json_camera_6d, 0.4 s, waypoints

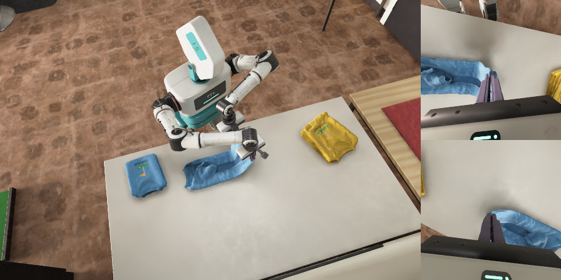R 206 89 1328, 18 40 90, -82 56 -9, 4. L 137 -4 1386, 28 54 79, 82 -56 8, 5. Base. Camera 1344, -7 -49 -87
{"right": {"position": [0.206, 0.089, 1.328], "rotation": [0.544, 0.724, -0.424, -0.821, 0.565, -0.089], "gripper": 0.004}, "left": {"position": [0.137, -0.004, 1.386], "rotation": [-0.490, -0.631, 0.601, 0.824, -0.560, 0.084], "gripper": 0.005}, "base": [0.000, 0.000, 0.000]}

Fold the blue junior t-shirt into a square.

{"right": {"position": [0.205, 0.089, 1.328], "rotation": [0.545, 0.724, -0.424, -0.820, 0.565, -0.089], "gripper": 0.003}, "left": {"position": [0.137, -0.005, 1.386], "rotation": [-0.492, -0.630, 0.601, 0.823, -0.562, 0.084], "gripper": 0.002}, "base": [0.000, 0.000, -0.055]}
